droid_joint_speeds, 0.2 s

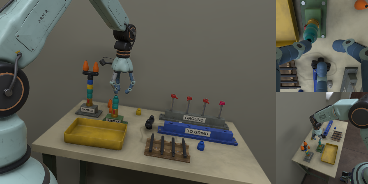R joints 22 29 92 3 53 7, 494 -201 168, 2 0 -100, 86 -51 2, 39, tips 0 -27 146, 24 14 147, -24 14 147. Torso joints 304. Base. Camera -429 -356 469, 95 8 -31, 11 -99 10

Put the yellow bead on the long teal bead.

[0.06, 0.55, -0.84, 0.01, 0.26, -0.06, 0.73, 0.000, 0.000, 0.000, 0.000, 0.000, 0.000, 0.000, 0.000, 0.000, 0.000, 0.000, 0.000, 0.00]
